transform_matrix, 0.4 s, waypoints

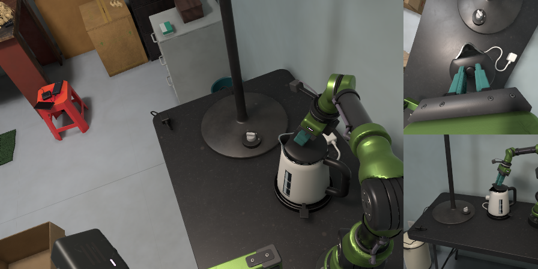R 305 -27 256, 30 21 -93, 56 -83 -1, 23. Camera -231 280 1012, 66 -6 -75, -30 -94 -19
matrix: 0.773 0.560 0.299 0.305 0.520 -0.829 0.209 -0.027 0.365 -0.006 -0.931 0.256; gripper: 0.023

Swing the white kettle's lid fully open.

matrix: 0.743 0.560 0.366 0.280 0.501 -0.829 0.250 -0.040 0.443 -0.002 -0.896 0.286; gripper: 0.021
